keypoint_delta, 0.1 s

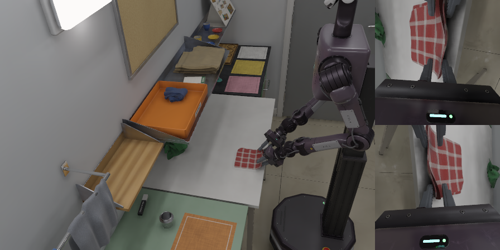R 324 1297 1456, -73 66 -21, -69 -70 20, 20. L 298 1298 1356, -62 71 33, 69 70 -20, 20. Base. Camera 1324, -5 59 80, 100 8 0

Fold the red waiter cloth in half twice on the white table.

R510499498 L509498498 B500500500
